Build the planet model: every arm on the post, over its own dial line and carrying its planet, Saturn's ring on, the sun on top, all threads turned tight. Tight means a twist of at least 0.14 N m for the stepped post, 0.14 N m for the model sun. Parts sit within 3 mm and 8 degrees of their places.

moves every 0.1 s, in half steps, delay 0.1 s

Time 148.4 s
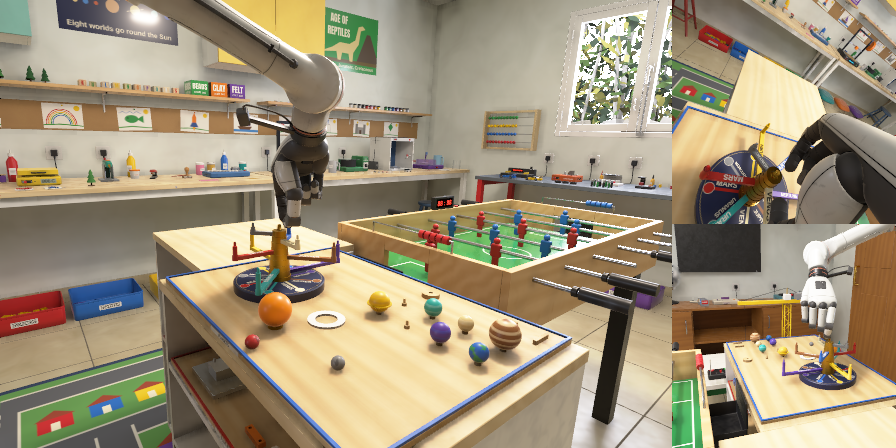C512 R477543447499600499475501597023t524535655i524598657m509561605r486558593l470556584e404444379

R597518424500524500500
R597528422500526500500
R595530424498524498500
R597532422498524498500
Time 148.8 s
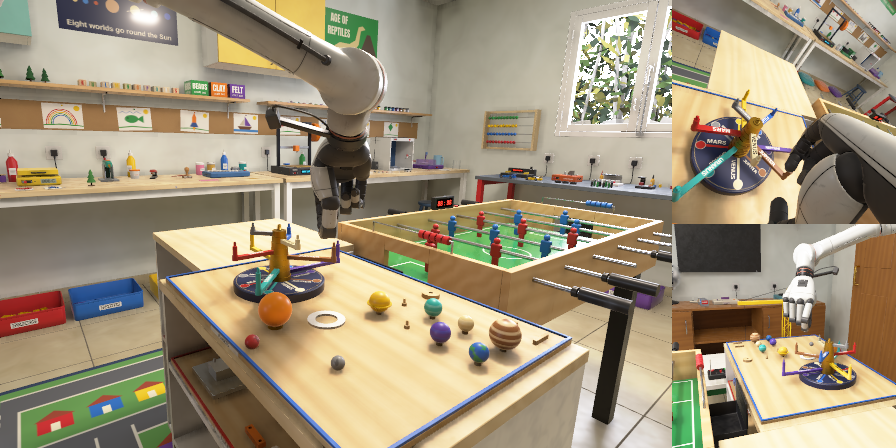C512 R497545430498600500492500600023t524535655i524598657m509561605r486557593l470556585e412448373

R597532422498524498500
R599532420500526496500
R599532422500524496500
R597532424498524496500
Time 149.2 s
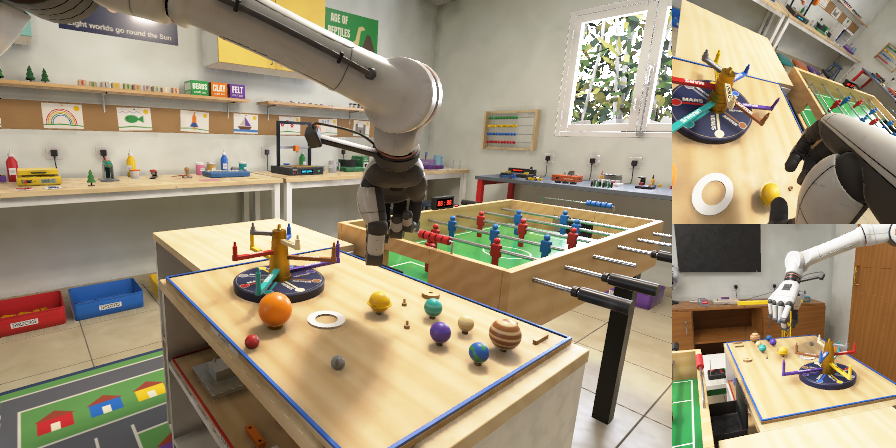C512 R518551412498600500511500599023t524535655i524598657m509561605r486557593l470556585e422457367

R595538426498524496500
R590548429498522496500
R570556445500518496500
R541558470500512496500
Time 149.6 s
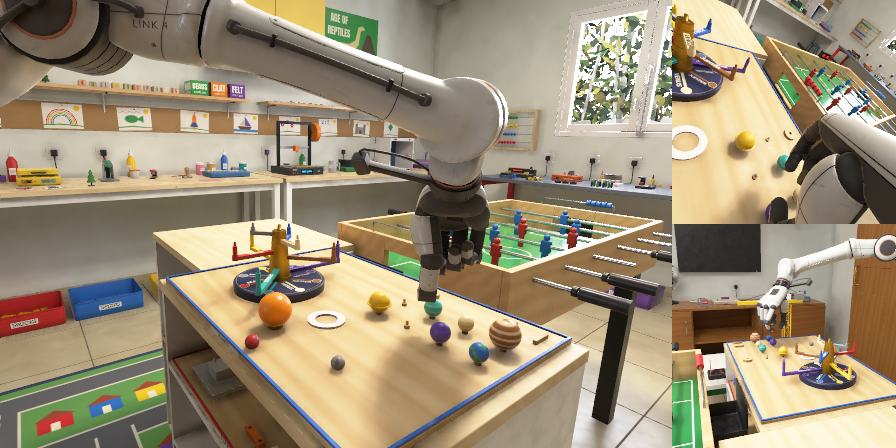C512 R538560396498600500527500596023t524535655i524598657m509561605r486557593l470556585e433472360

R519544488
R506524501
R502506504498500498500
R500502504
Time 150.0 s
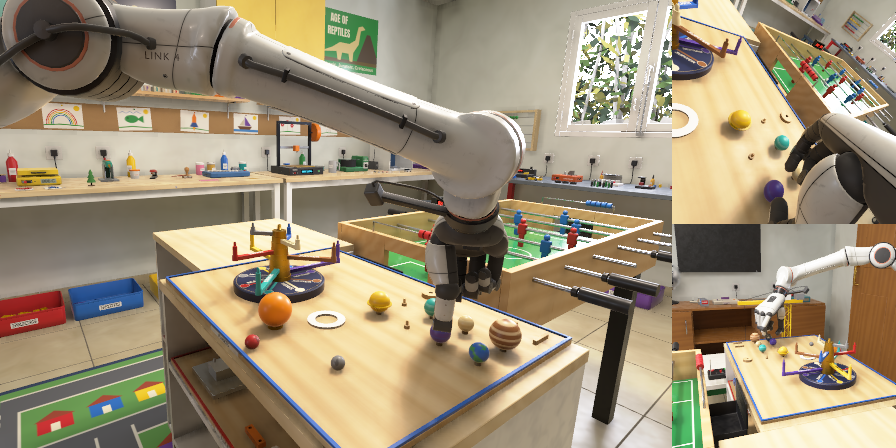C512 R541567393499600501530500595023t524535655i524598657m509561605r486557593l470556585e437479358

hold
R502512504
R504526504
R504538504
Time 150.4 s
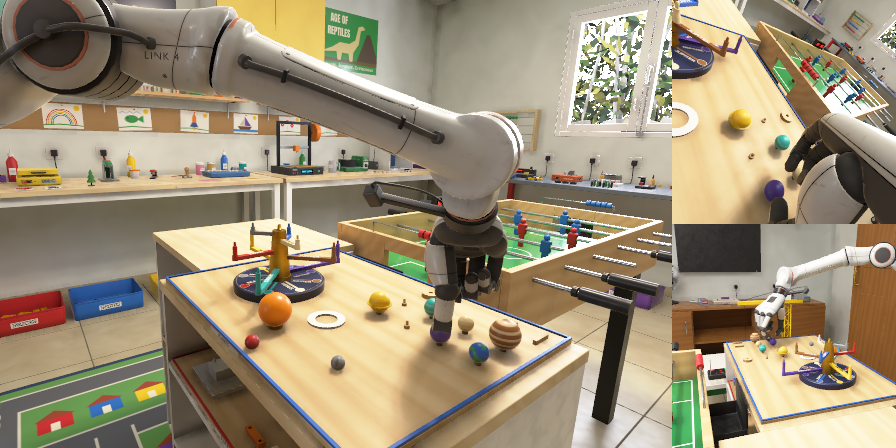C512 R542568393500600500530500595023t524535655i524598657m509561605r486557593l470556585e437478358

R502536502
R500530502
R500522502
R502516502
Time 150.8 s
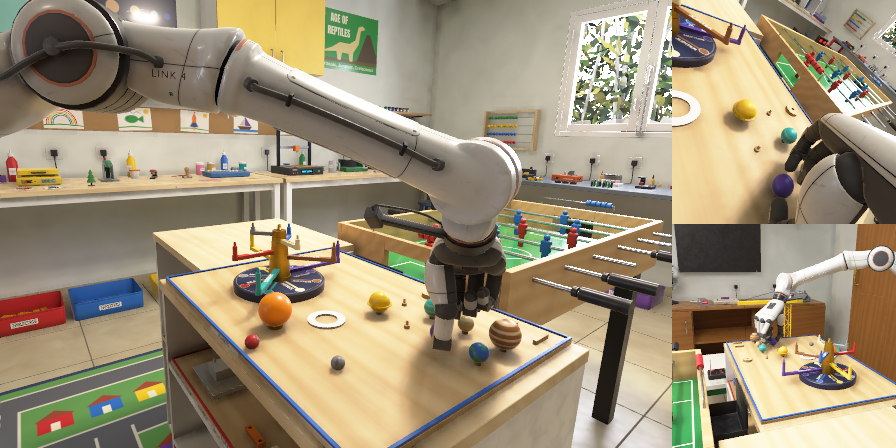C512 R542575393500600500530500595023t524535655i524598657m509561605r486557593l470556585e438482359

hold
hold
hold
hold
hold
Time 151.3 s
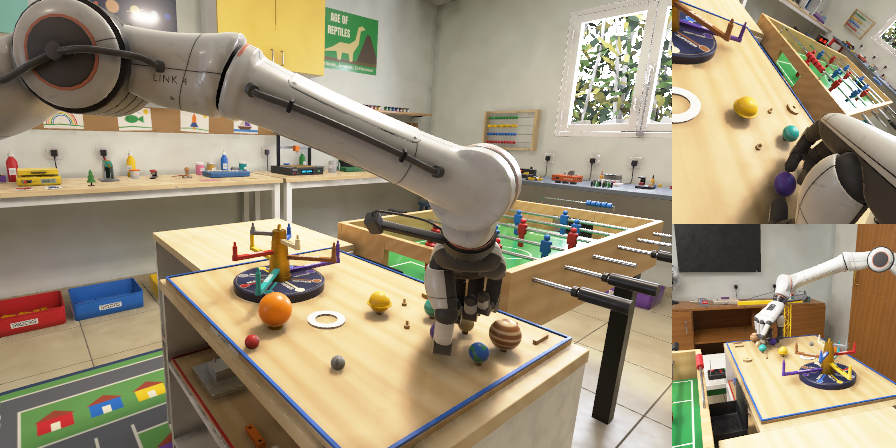C512 R542576393500600500530500595023t524535655i524598657m509561605r486557593l470556585e438483359

R500502502
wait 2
Rt500503500i500497500
R500502504t500505500i500495500
Rt500505500i500495500
Ri500495500
R500502502i500495500
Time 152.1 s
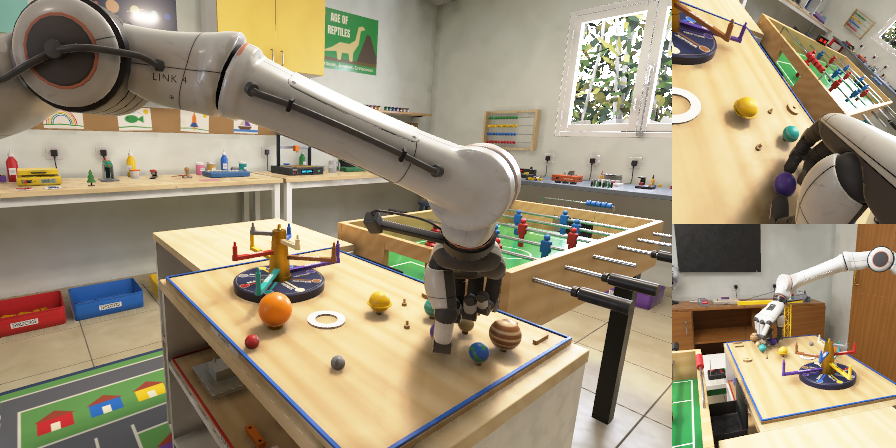C512 R542576393500600500530500595018t524539655i524595657m509561605r486557593l470556585e438482359

Rt501502500i501495500
Rt500498500i500499500
Rt500500499i500498499m500500499r500500499l500500499
Rt500503498i501496498m500500496r500500496l500500496
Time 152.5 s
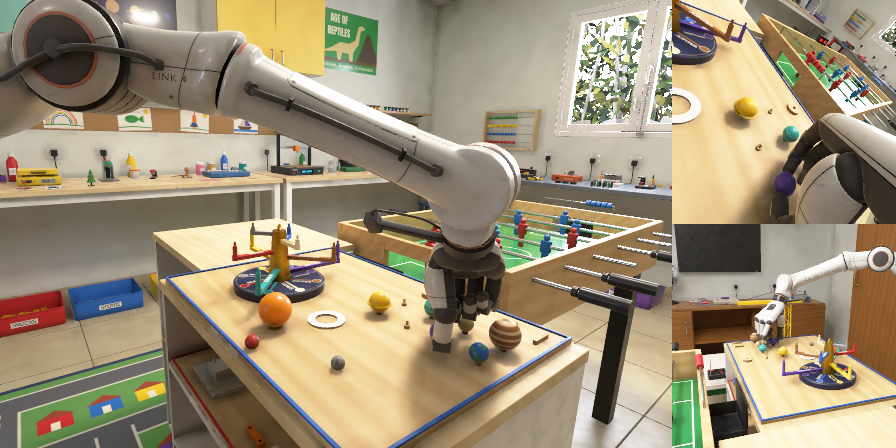C512 R542575393500600500530500595014t524540655i525590657m509561605r486557593l470556585e438482359

Rt500505498i501495497m500499495l501500496
R500500502m500500495r500500496l501501496
R500490502t501506499i501494498m500500495r500500496l501501496
R500478504m500500495r500501496
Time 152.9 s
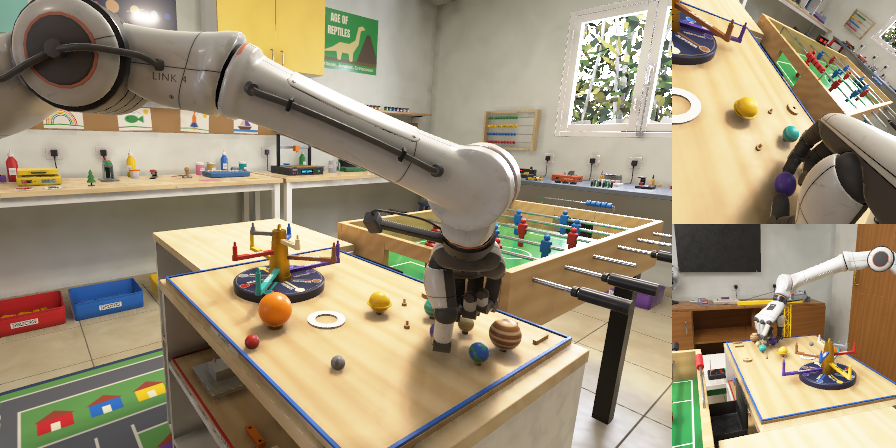C512 R542575393500600500530500595013t524541654i525589656m509561600r486557589l470556580e438482359

R499466512m500500496r500501496l500501497
R497462528m500500496r500501496l500501497
R493468560498502500500m500500496r500501496l500501497
R488476591498504500500
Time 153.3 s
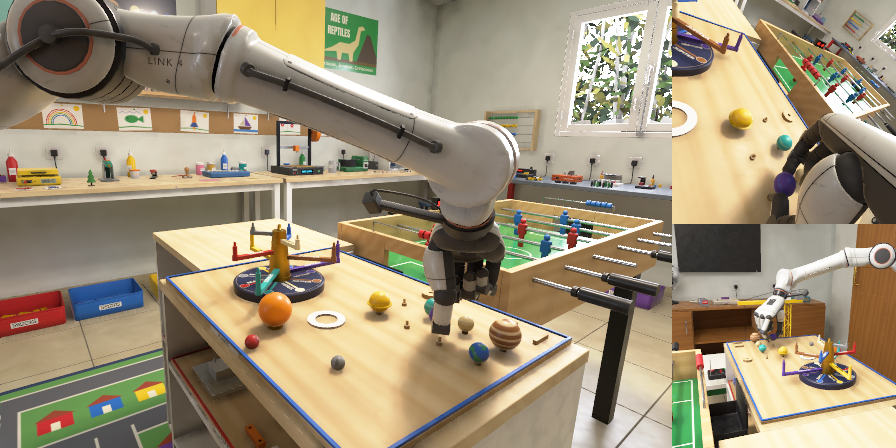C512 R541568396500600500530500595013t524541654i525589656m509561594r486558584l470558576e437479360

R486480613500504500500m500501497r499501497l500501498
R483482619500506500500
R483482621m500502498r499502498l500501498
R479482618500504498500
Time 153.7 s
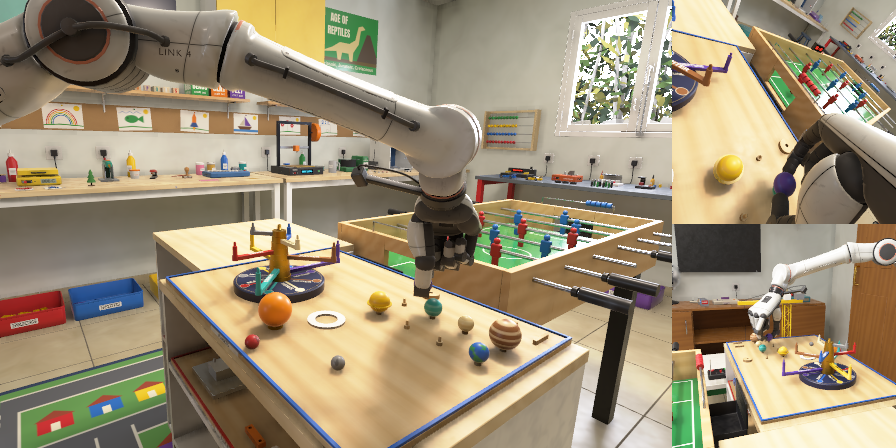C512 R538563418500600500534501594013t524541654i525589656m509562590r486559580l469559573e434475370

R467486615500506498500
R452484609
R436484602502504500500
R425484598502506500500
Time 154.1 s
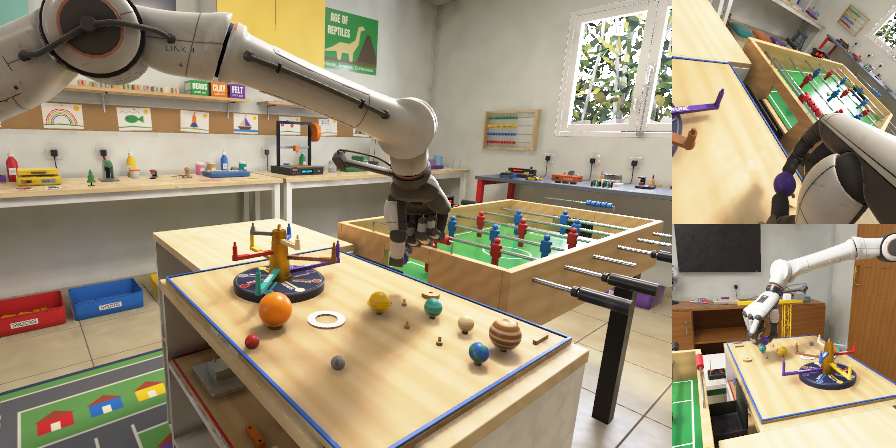C512 R531559442500600499537501593014t524541654i525589656m509563589r485560579l469559572e429471380

R421486592
R420484588500504498500
R423488582500504500500
R427494574500504500500
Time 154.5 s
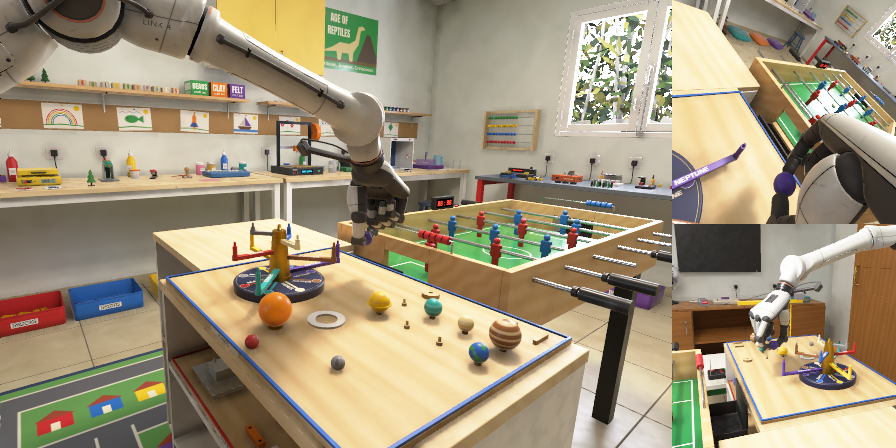C512 R515555462500600500541500591014t524541654i525589656m509563589r485560579l469559572e418460387

R447504557
R468510537
R486508519500500502500
hold
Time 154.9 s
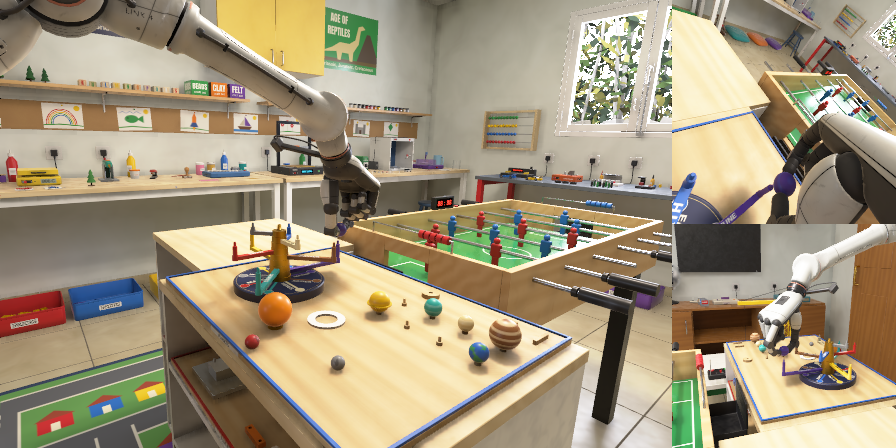C512 R503555474501600500542500591014t524541654i525589656m509563589r485560579l469559572e411456392

hold
R502504502
hold
hold
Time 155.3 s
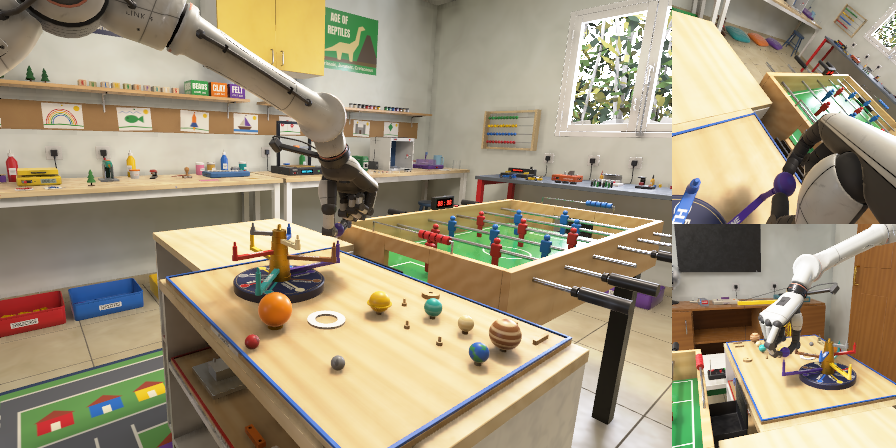C512 R502555475500600500542500591014t524541654i525589656m509563589r485560579l469559572e411456392

R504508504496500502500
R506514505494500501500
R504520504494500501500
R502516502
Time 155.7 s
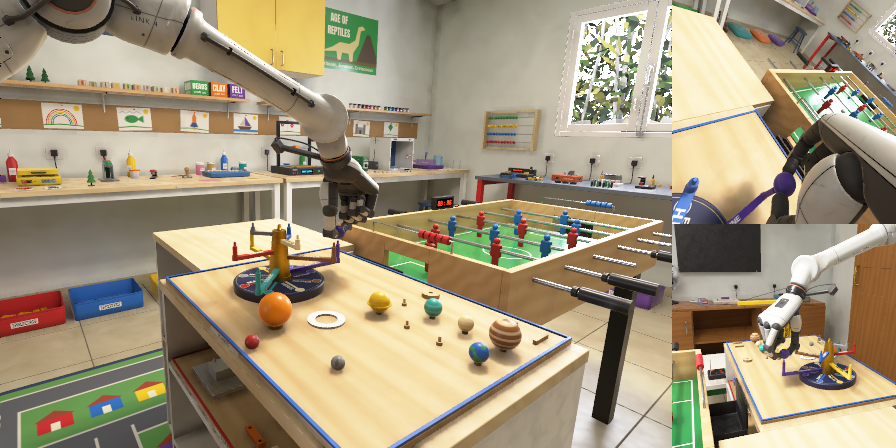C512 R503557475499600497542503591014t524541654i525589656m509563589r485560579l469559572e412458393

R500516502
R500516502
R502512504
R502506504
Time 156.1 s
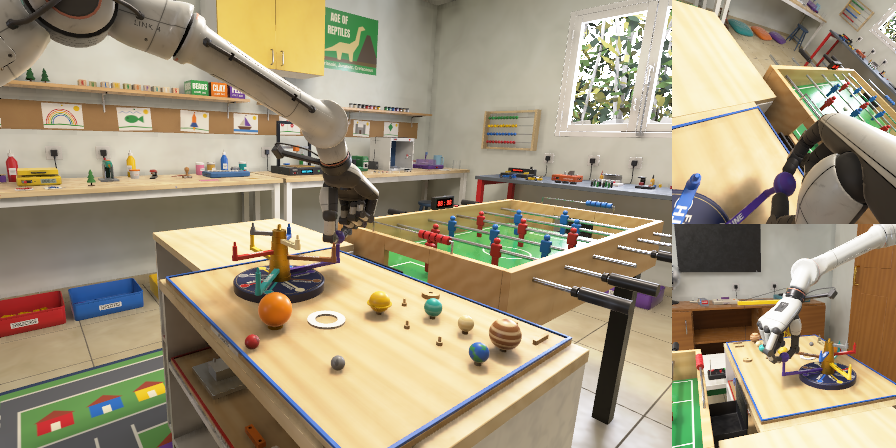C512 R502559475499600496542504591014t524541655i525589656m509563589r485560579l469559572e413459394

hold
Rt501506498i500495499m500501500r500501500
Rt501505498i500496499
Rt500502500i500499500m500499500
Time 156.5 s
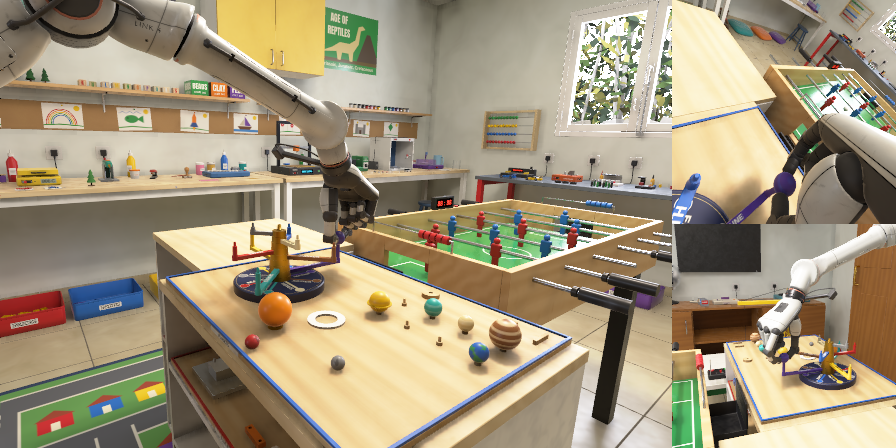C512 R503559475499600496542504591014t524541654i525589657m509564589r486561579l469559572e413459394

Rt500499500i501500499m500499500r500499500
Rt499498500i500501499
Rt500498500i500502499
Rt500498500i500502500
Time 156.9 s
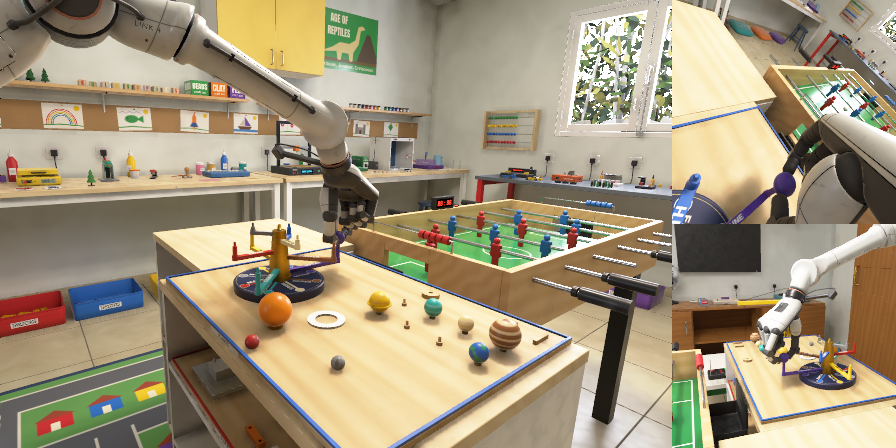C512 R503559475499600496542504591016t524539655i525590656m509563589r486560580l469559572e413459394

Rt499495500i499507500m500500503r500500502l500499502
Ri499507500m500499508r500499502l501496504
Rt500497500i499505500m500498510r500498508l500499506
Rm500499510r500499506l502497506
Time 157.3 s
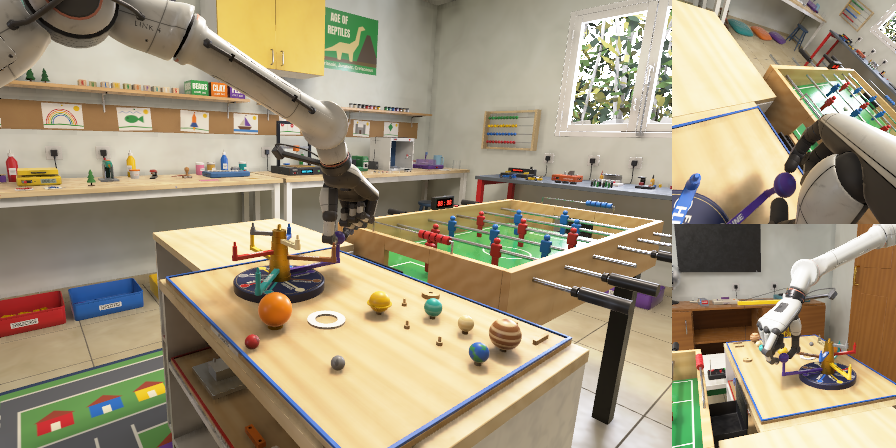C512 R502559475499600496542504591024t523534655i524597656m509562595r486559582l469557575e413459394

R502502502m500500507r500499504l501499508
R502490502t500501500m500501505r500500503
R504476498r500500503
R516462482r500500503l501500502
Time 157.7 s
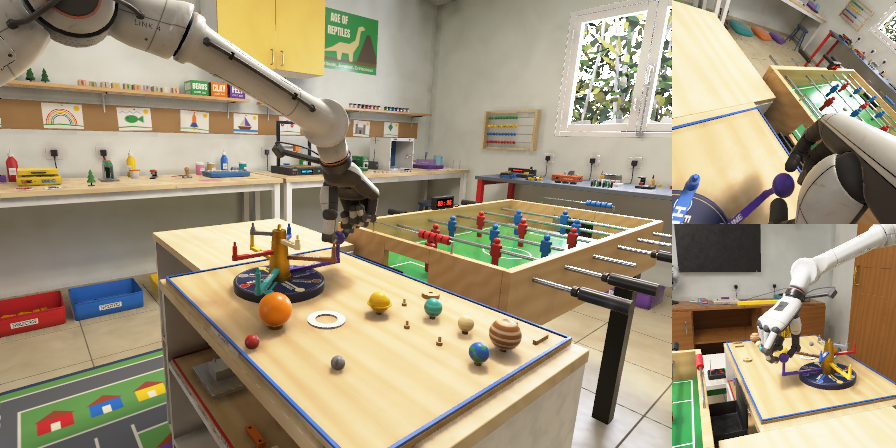C512 R503558475499600496542504591024t524534655i524598656m509562604r486558589l469555583e413459394

R531462459r500500503
R549480437502500500500r500500503
R563502420
R568520411
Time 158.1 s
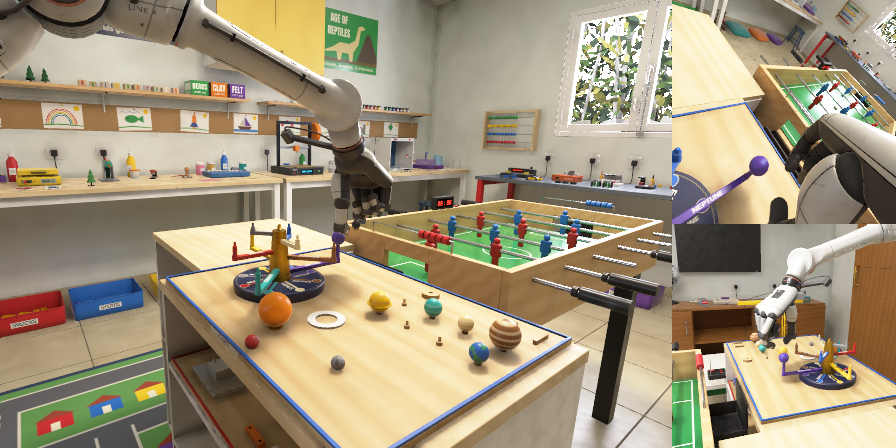C512 R511551464500600497542503591024t524535655i524598656m509562605r486558593l470555585e414457389

R568526409502500500500
R566530409m500500501
R566530411
R568532411500502500500
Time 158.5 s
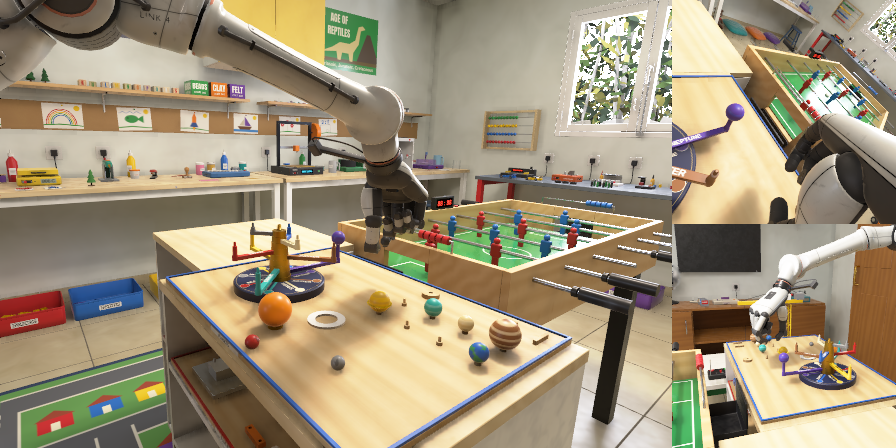C512 R525556444500600498542501591024t524535655i524598656m509562605r486558593l470555585e422462381

R568532411
R566532413502500498500
R561532420
R547532439
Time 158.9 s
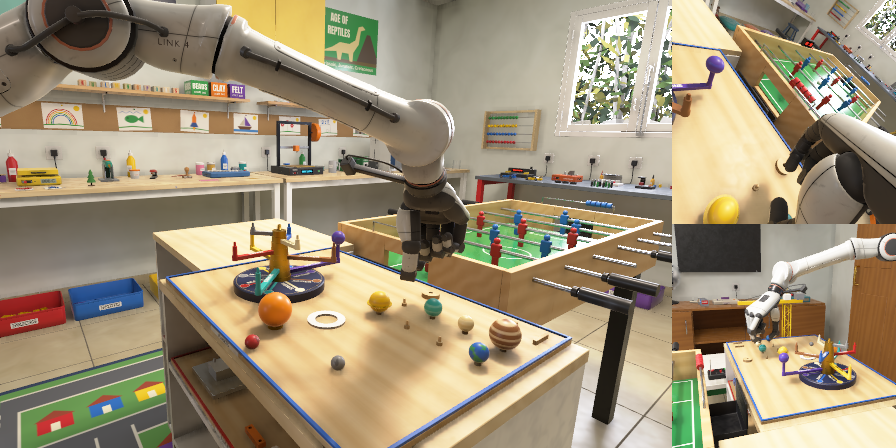C512 R539562424500600500542500591024t524535655i524598656m509562606r486558593l470555585e431471373

R528528465
R513518487
hold
R500502502
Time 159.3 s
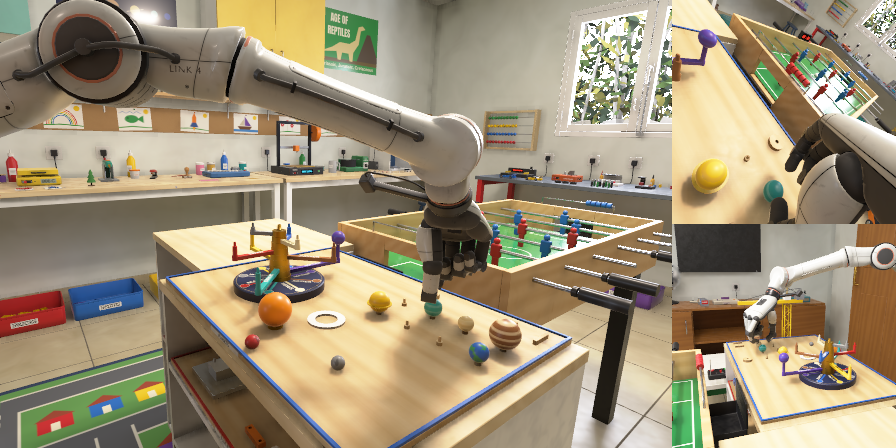C512 R544567417500600500542500591024t524535655i524598656m509562606r486558593l470555585e436480369

hold
hold
R502520504
R504536504
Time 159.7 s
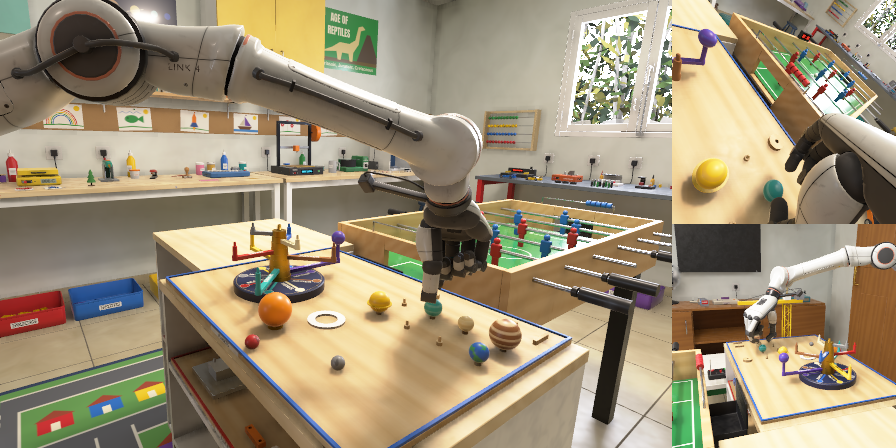C512 R544567416500600500543500590024t524535655i524598656m509562606r486558593l470555585e436479369

R504542504
R502532504
R500524502
R500520502
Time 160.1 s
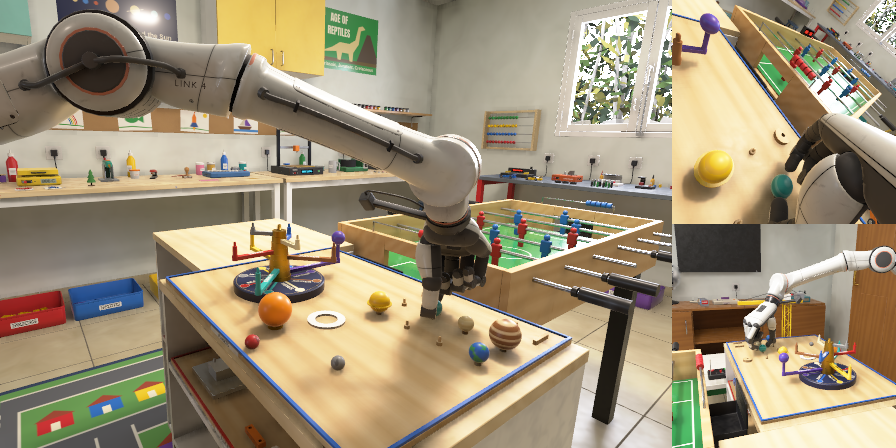C512 R544574417500600500542500591024t524535655i524598656m509562606r486558593l470555585e437483370

R502512502
hold
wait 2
Rt500505500i500496500
hold
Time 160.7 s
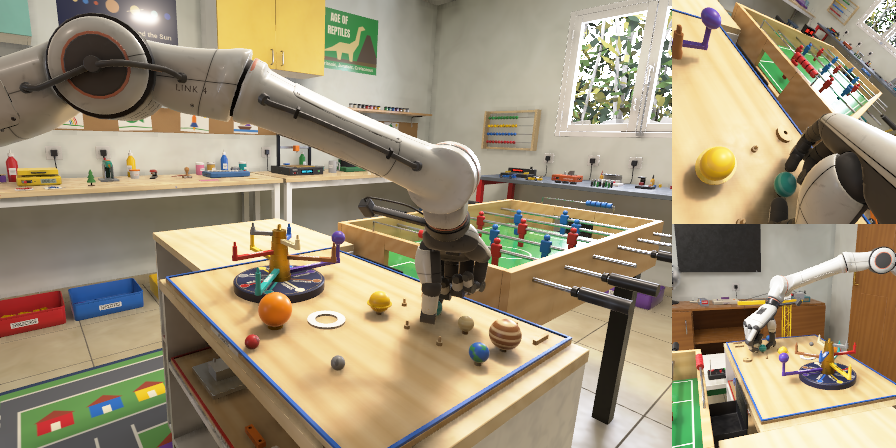C512 R545576417500600500543500591024t524535655i524598656m509562606r486558593l470555585e437483370

Rt500505500i500496500
Ri500496500
Ri500496500
Rt500499500i500496500
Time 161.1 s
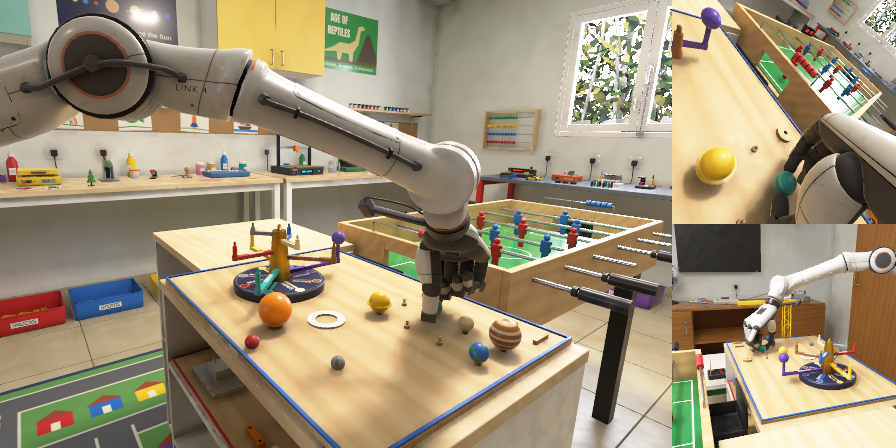C512 R545576417500600500543500591016t524540655i524593656m509562606r486558593l470555585e437483370

Rt500497500i500499500
Rt500501499i500499499m500500499l500500499
Rt501505498i501496498m500500496r500500497l500501497
Rt501507498i501494498m500499495r500500496l501500496
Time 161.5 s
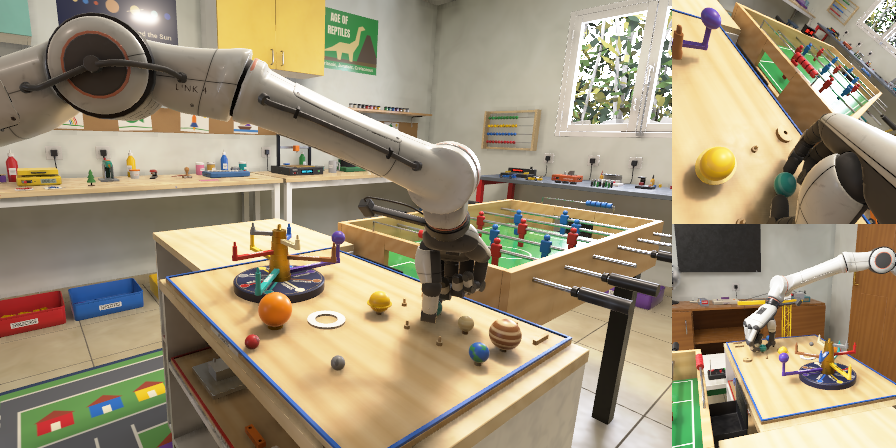C512 R545576417500600500543500591016t524539655i525591656m509562605r486558593l470555585e437483370

R500496502m500500495r500500496l501501496
R500484502m500500495r500500496l501501496
R496472504m500500496r500500496l501501496
R488466503t500505499i501494499m500500496r500501496l501501497
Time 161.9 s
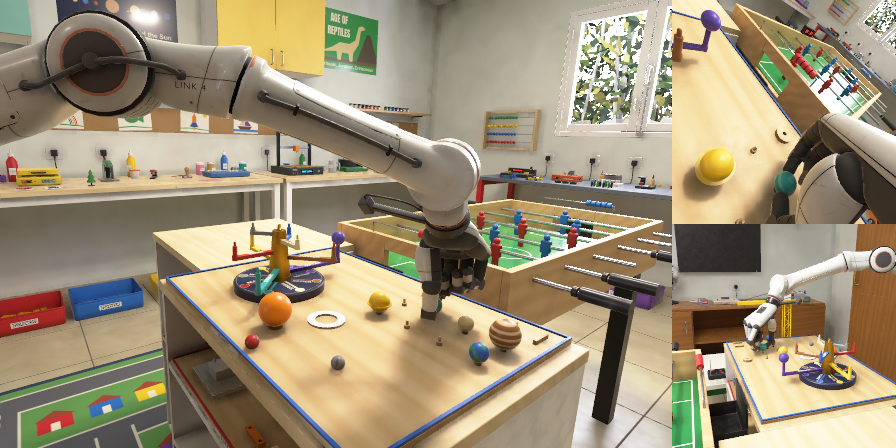C512 R545574417500600500542500591013t524541654i525590656m509562599r486558588l470556580e437482370

R468466502500502502500i501494498m500500496r500501496l500501497
R441468504500504502500m500500496r499501496l500501497
R417472503500504500500m500500496r499501496l500501497
R403476501498504500500
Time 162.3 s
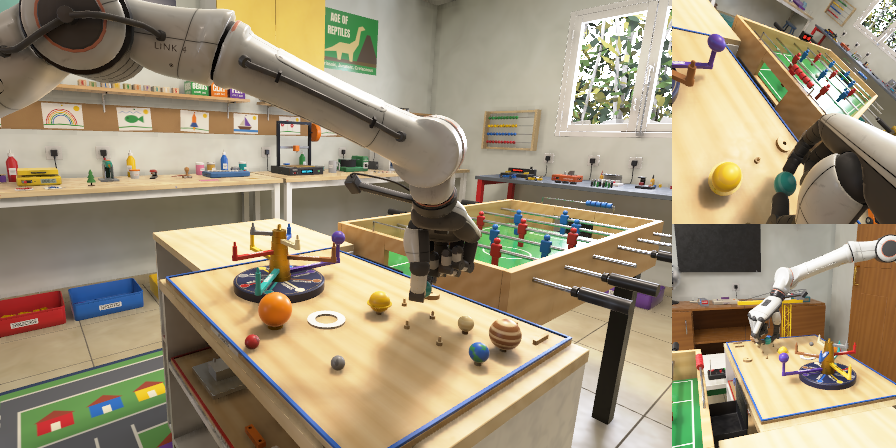C512 R537566417500600500544500590013t524541654i525589656m509562594r486558583l470558575e431470369

R393478502498506502500m500501497r500502498l500501498
R389478504
R385478503500504504500
R385478501500506504500
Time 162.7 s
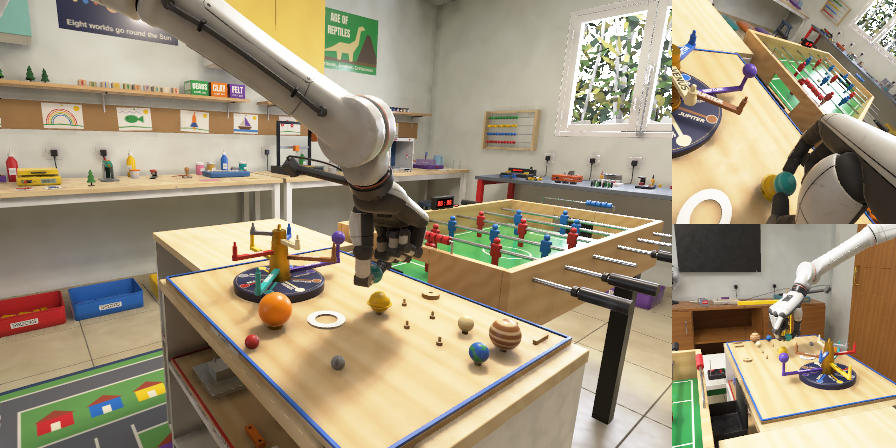C512 R514560417502600500548499588013t524541654i525589656m509563590r486560580l469559573e413448368

R387480504498506504500
R387480506498504504500
R387480504498504504500
R395484503
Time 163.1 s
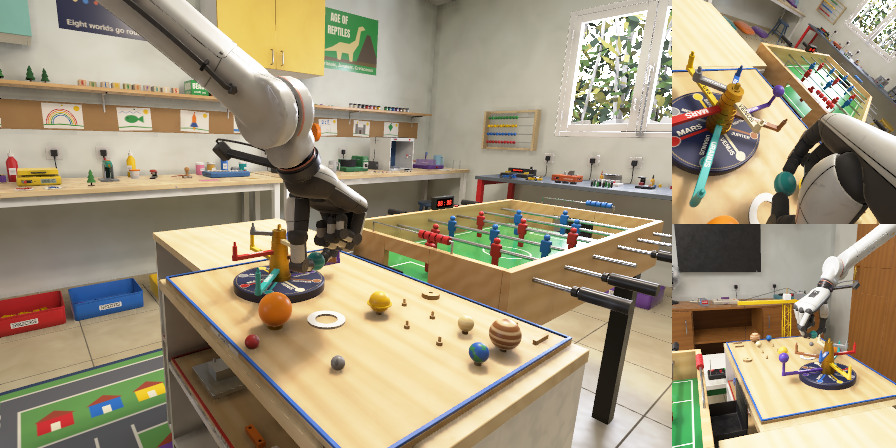C512 R489555417501600500552499585013t524541654i525589656m509563589r486560580l469559572e393435366

R407490504500502504500
R435500505500502504500
R461508506
R485508504
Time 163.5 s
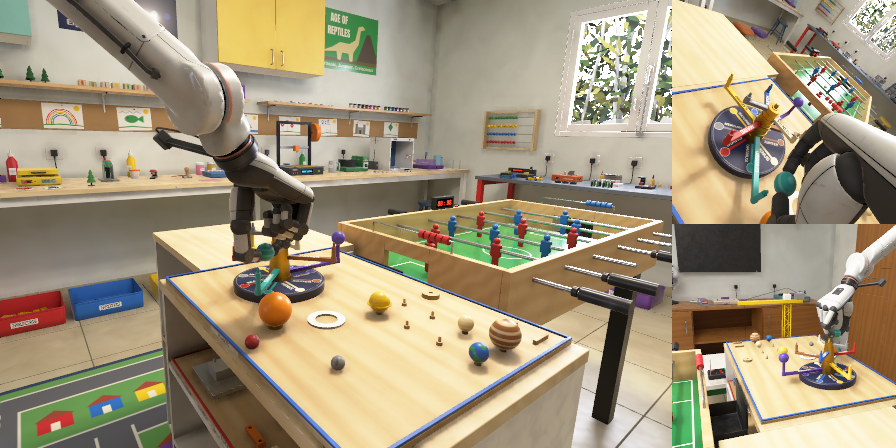C512 R469552417502600500554499584013t524541654i525589656m509563589r486560580l469559572e376428362

hold
R502502504500500502500
hold
hold
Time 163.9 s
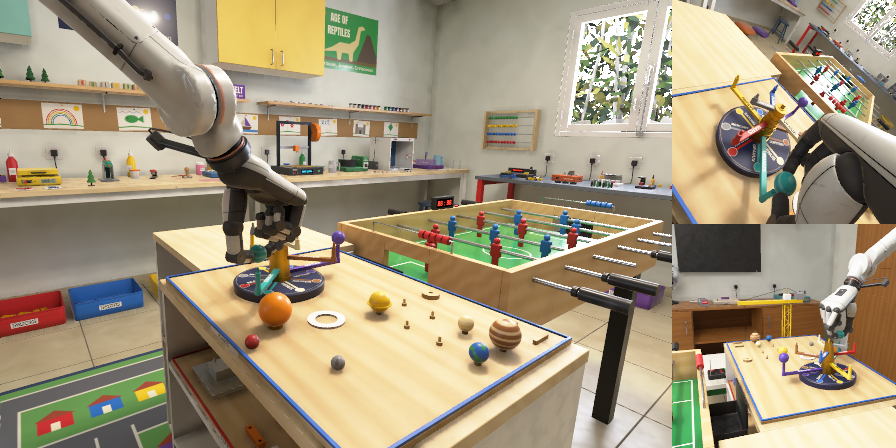C512 R467553417500600500554500584013t524541654i525589656m509563589r486560580l469559572e375428362

R502508500
R502514498
R500516500
R500516502
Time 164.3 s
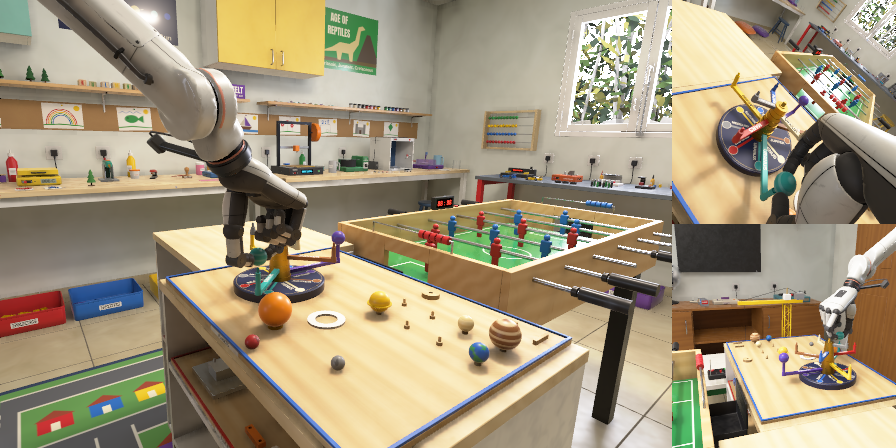C512 R467554416500600500554500584013t524541654i525589656m509563589r486560580l469559572e376428362

R500518502
R502516502
R502510502
hold
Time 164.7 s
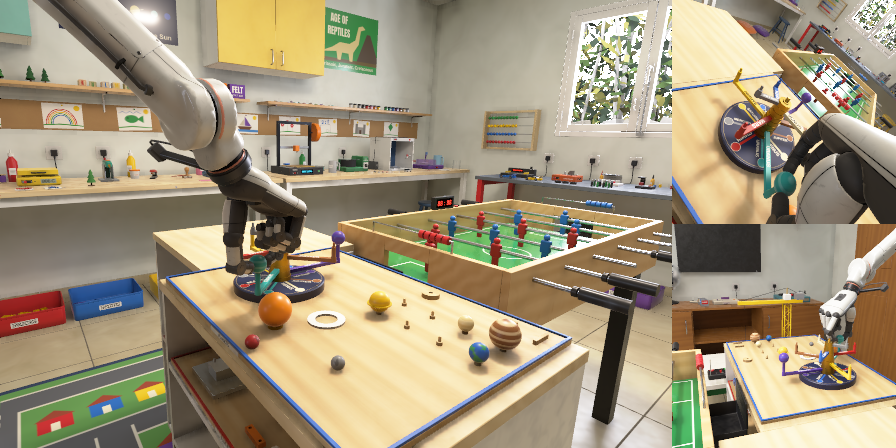C512 R467557416500600500554500584013t524541654i525589656m509563589r486560580l469559572e378429363

hold
Rt500504499i500496499m500501500
Rt500501500i500499500
Rt500499500i500501500m500499500
Rt500499500m500499500
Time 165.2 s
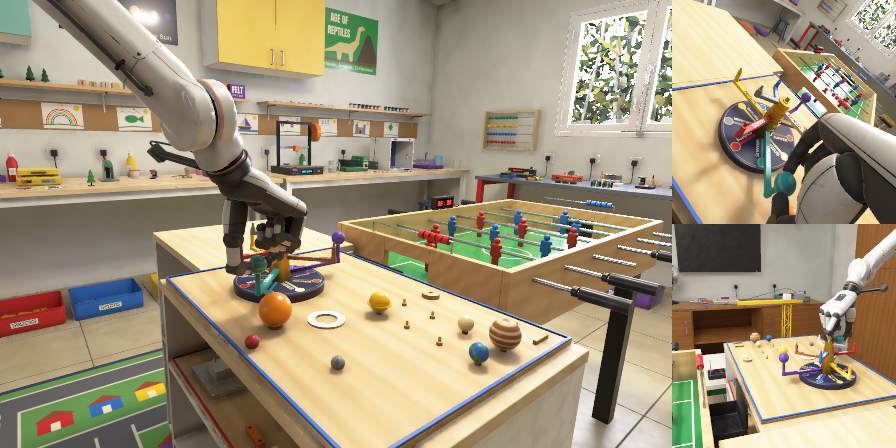C512 R467558416500600500554500584014t524541655i525590657m509564589r486560580l469559572e378429363

Rt500498500i500502500
Rt500497500i500502500
Rt499494501i499507499m500500503r500499502l500499502
Rt498491502i498510501m500499508r500498506
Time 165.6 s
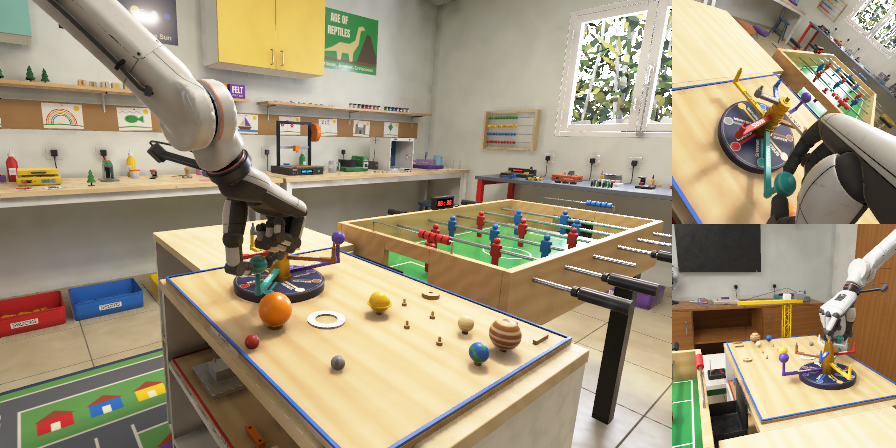C512 R467557416500600500554500584017t524539655i525592657m509563589r486560580l469559572e378429363

Rt499494502m500499508r500499505l501497507
Rm500500509r500498509l501499505
Ri500501501m499500508
Rr500499506l500500502
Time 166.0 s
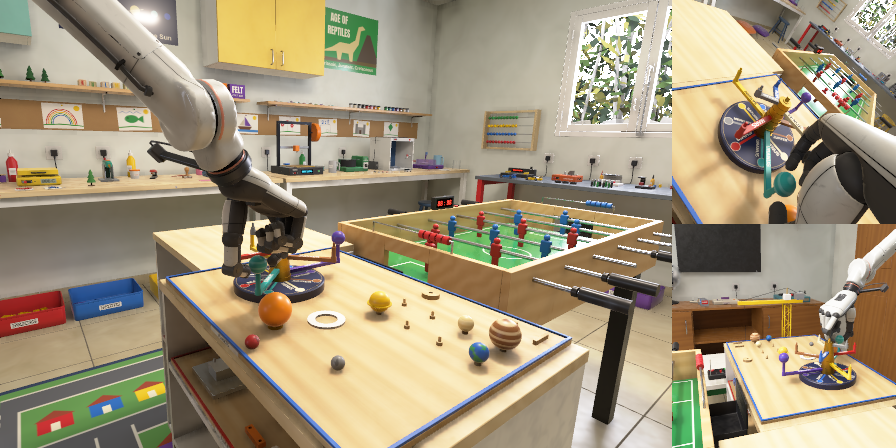C512 R467557416500600500554500584029t523531657i523602658m509562599r486558587l469556578e378429363

R500500502m500500503l500500502
R504488502t500500499r500500502l500500502
R512476499m500500501l500500502
R531480493l500500502
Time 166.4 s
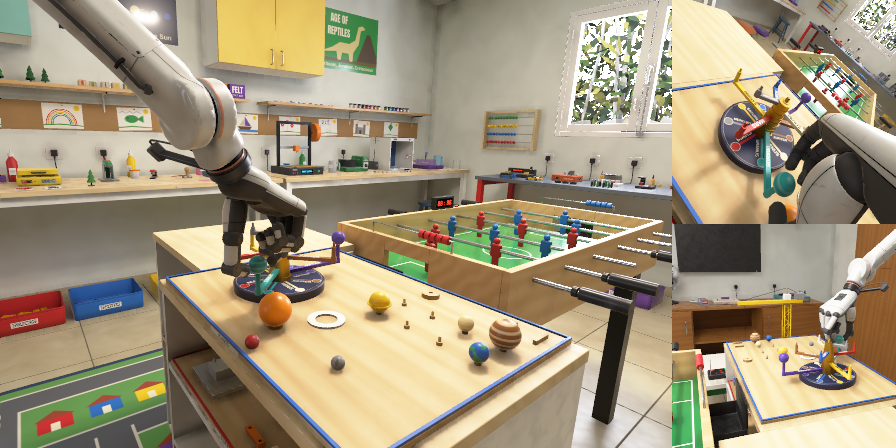C512 R467556416500600500554500584030t523531657i523602658m509562605r486557593l469557581e377429363

R547496489l501500502
R565510491
R577516498l501499501
R596518507l500499501
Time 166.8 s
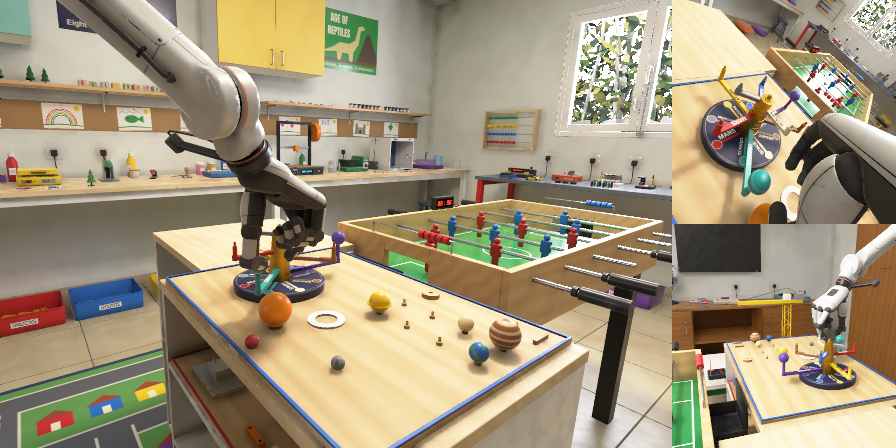C512 R477554414500600500554500584030t523531656i523602658m509562605r486557593l470557583e383431363

R609518514l500499501
R601514517
R585512517
R586510520
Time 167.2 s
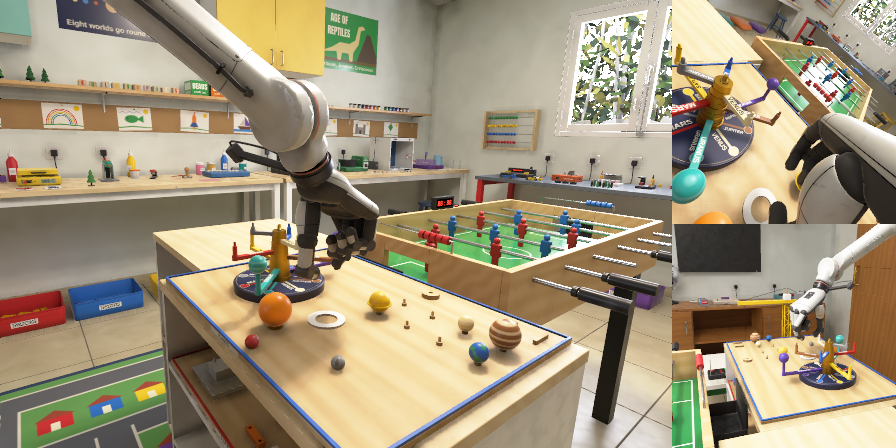C512 R498558416498600500554501584030t523531656i523602658m509562605r486557593l470556584e401439367

R594516522
R584522521
R559522517
R529514511
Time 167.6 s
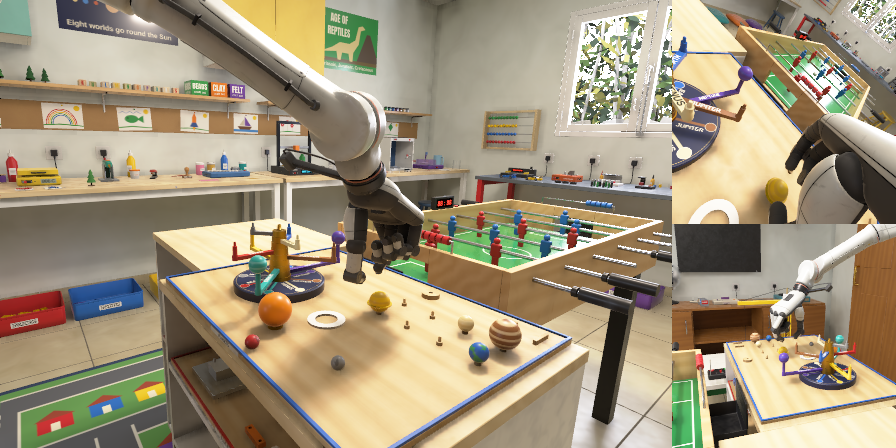C512 R517561419498600499554502584030t523531656i523602658m509562605r486557593l470555584e415450370

R510506505
hold
hold
R500522504
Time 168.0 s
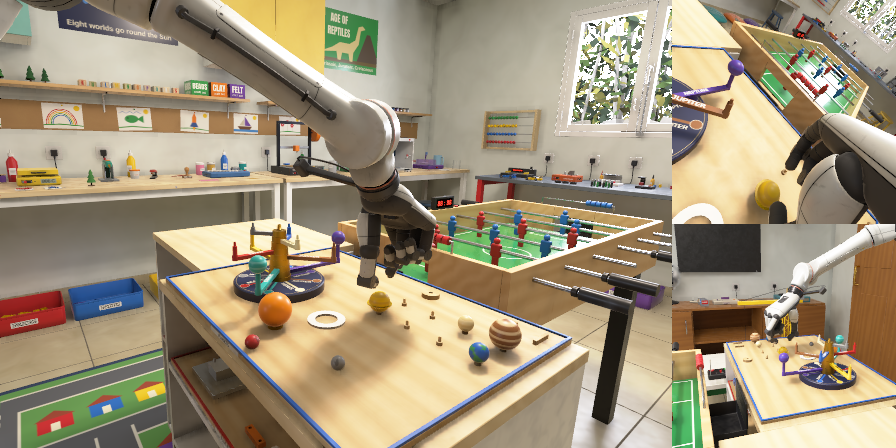C512 R521562420500600500554500584030t523531656i523602658m509562605r486557593l470555584e418453370

R500540504
R500548504
R500540504
R500532504
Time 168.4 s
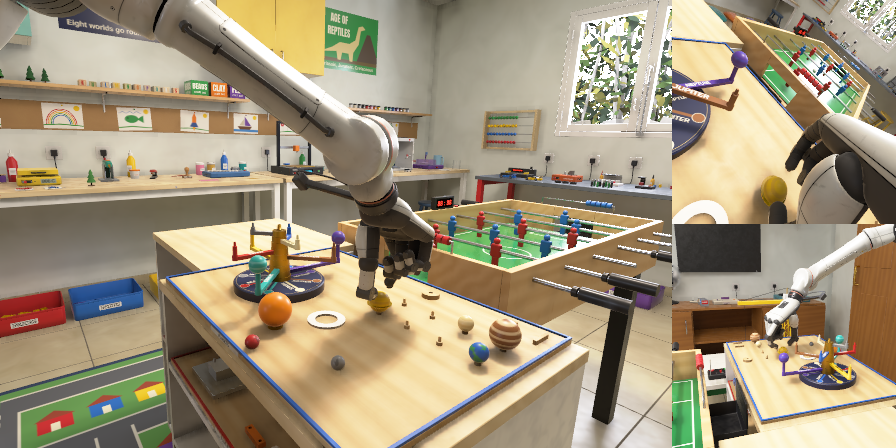C512 R521569420500600500554500584030t523531656i523602658m509562605r486557593l470555584e420455371

R500524502
R500514502
hold
hold
